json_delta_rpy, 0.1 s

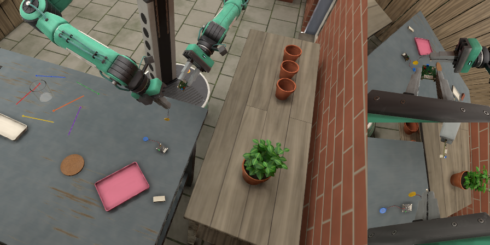R 590 -405 193, 35 47 -81, 66 49 57, 1. L 559 -299 225, 30 -87 -40, -49 -50 71, 29. Camera 1060 -678 902, -44 33 -84, 59 80 0

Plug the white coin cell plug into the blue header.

{"right": {"position": {"x": 4.2, "y": 3.6, "z": 2.6}, "rotation": {"roll": 1.5, "pitch": 0.5, "yaw": -3.4}, "grip": 0.03}, "left": {"grip": 0.17}}
